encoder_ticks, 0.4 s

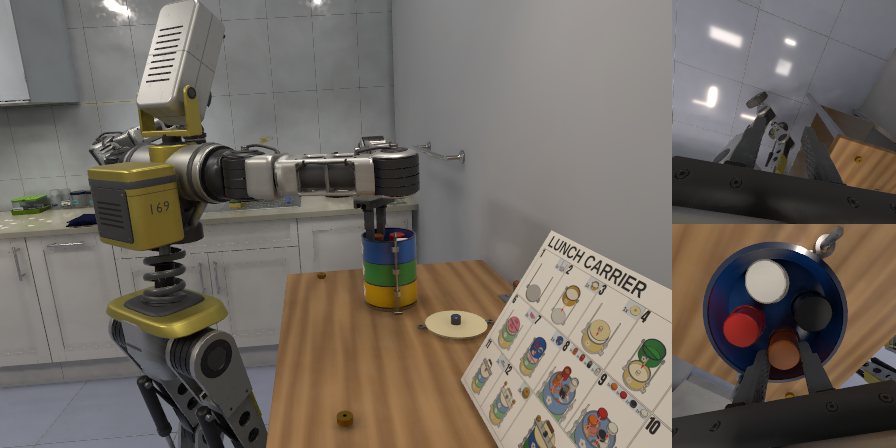R joints 89 75 -85 119 -88 93 -43, 366 -316 171, 0 1 -100, -100 4 0, 35. L joints 103 73 -76 128 110 -108 104, 310 280 279, 1 0 -100, 72 -69 0, 43. Torso joints 456. Base. Camera -595 -939 481, 77 60 -24, 60 -80 -6
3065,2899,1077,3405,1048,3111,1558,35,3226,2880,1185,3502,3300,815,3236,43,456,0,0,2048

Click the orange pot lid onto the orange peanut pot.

3050,2899,1069,3402,1035,3094,1554,25,3225,2875,1184,3499,3299,815,3237,43,456,0,0,2048
